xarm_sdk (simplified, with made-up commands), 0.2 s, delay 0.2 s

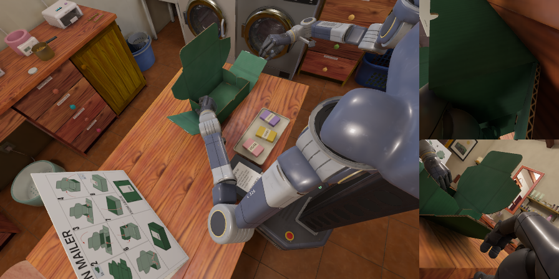R 509 -306 871, 32 60 -73, 35 64 68, 25, tips 15 27 125, 24 67 125, 7 67 125, -10 40 66, -21 39 60. L 567 114 859, 84 5 -54, -6 100 -1, 0, tips 14 -37 124, 23 -49 125, 6 -50 125, -10 -43 56, -22 -42 51. Base. Camera 121 453 1550, 39 -31 -87, -75 -65 -10
right.set_servo_cartesian([508.5, -305.9, 871.3, 136.9, -0.1, 151.9])
right.set_gripper_position(223)
right.move_thumb(15.4, 27.0, 124.7)
right.move_index(23.6, 67.2, 125.2)
right.move_middle(6.6, 67.2, 125.1)
right.move_ring(-9.7, 40.4, 65.9)
right.move_little(-21.4, 38.9, 59.7)
left.set_servo_cartesian([567.4, 113.7, 858.9, -179.4, 57.2, -176.0])
left.set_gripper_position(0)
left.move_thumb(14.0, -37.1, 123.8)
left.move_index(23.5, -49.5, 124.9)
left.move_middle(6.4, -49.6, 125.3)
left.move_ring(-10.1, -43.3, 55.8)
left.move_little(-22.0, -42.3, 50.8)
base.move(0.0, 0.0, 0.0)

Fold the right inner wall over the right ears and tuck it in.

right.set_servo_cartesian([508.5, -260.8, 899.1, 135.8, 0.2, 154.2])
right.set_gripper_position(575)
right.move_thumb(15.3, 6.7, 124.7)
right.move_index(23.7, 86.6, 125.2)
right.move_middle(6.6, 86.7, 125.2)
right.move_little(-21.1, 39.0, 59.2)
left.set_servo_cartesian([566.4, 115.0, 847.2, -180.4, 60.0, -177.1])
left.set_gripper_position(3)
left.move_thumb(17.7, -60.1, 113.8)
left.move_index(20.6, -39.1, 120.1)
left.move_middle(4.9, -37.9, 118.1)
left.move_ring(-10.4, -42.7, 56.1)
left.move_little(-21.5, -41.8, 51.1)
